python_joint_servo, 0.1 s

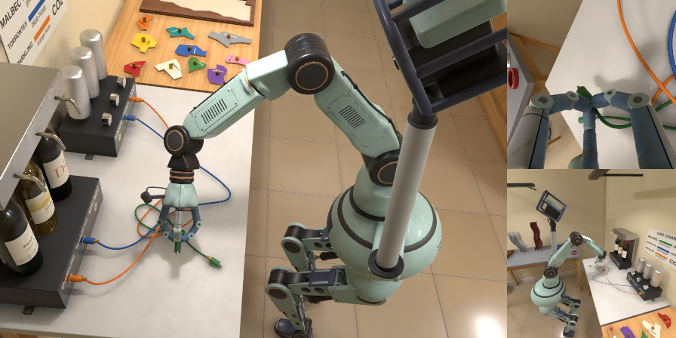R joints -24 29 98 50 52 58, 390 366 857, -23 63 -74, 26 -70 -67, 3, tips 0 -8 129, 9 3 134, -10 3 134. Torso joints 161. Base. Camera 122 913 1831, 13 -65 -75, -94 -33 12
arm.servo_j([-0.419, 0.510, 1.708, 0.870, 0.916, 1.013])
arm.gripper.move(0.003)
arm.move_thumb(0.000, -0.008, 0.129)
arm.move_index(0.009, 0.003, 0.134)
arm.move_middle(-0.010, 0.003, 0.134)
torso.move(0.161)
base.move(0.000, 0.000, 0.000)

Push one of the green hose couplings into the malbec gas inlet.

arm.servo_j([-0.405, 0.478, 1.761, 0.935, 0.819, 1.079])
arm.gripper.move(0.000)
arm.move_thumb(0.000, -0.004, 0.127)
arm.move_index(-0.005, -0.002, 0.123)
arm.move_middle(0.005, -0.003, 0.123)
